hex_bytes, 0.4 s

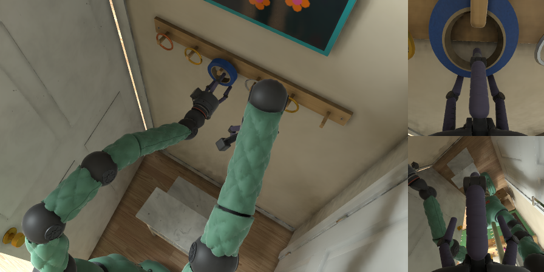R 140 800 383, 0 100 0, 84 0 -54, 102. L 89 1016 772, 53 0 85, 73 -50 -46, 60. Camera 2233, 2 88 47, 100 -2 0

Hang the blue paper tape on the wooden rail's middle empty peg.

8008008008008008000018007FD722800800800698
